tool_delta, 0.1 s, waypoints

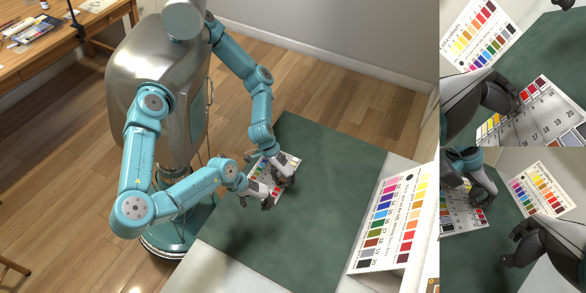R 118 979 611, 0 100 0, 100 0 -4, 44, tips 15 17 124, 21 76 125, 4 76 126. L 227 1064 754, 1 100 -1, -85 1 52, 3, tips 16 -40 122, 21 -57 124, 4 -58 123. Base. Camera 1102, 1 75 66, 100 -1 0

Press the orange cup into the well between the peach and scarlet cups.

R499501501500500500501t500500500i500500500m500500500 L499501476499500501537t499524503i500483502m500485503 B500500500
